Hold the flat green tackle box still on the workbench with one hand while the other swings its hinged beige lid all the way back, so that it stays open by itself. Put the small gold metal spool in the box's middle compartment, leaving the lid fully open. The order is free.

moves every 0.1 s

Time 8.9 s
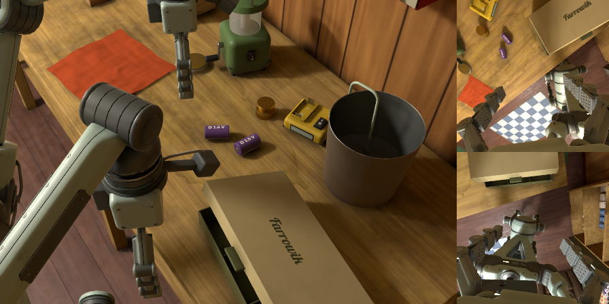C549 R468645337500600500511500401116e424613270 L474645424500600500511500401116e401624442

R500500500500500500460 L500500500500500500460
R505511502501498496460e507505492 L499512495501498497460
R513529506503496491460e511509482 L498529488503496491460
R519540509504494487500e515513477 L497541483503494488500
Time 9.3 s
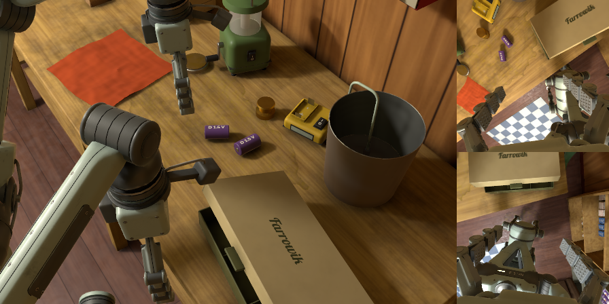C549 R472654339509600503515501401114e427615266 L473654421509600504516502401116e396625445

R520543510504493485500e523518475 L497544481503493487500
R521543510504493485460e522519477 L497545480503493486460
R521543510505493485460e513514482 L497545480503494486460
R520543510505493485460e507511485 L496544481503494487460
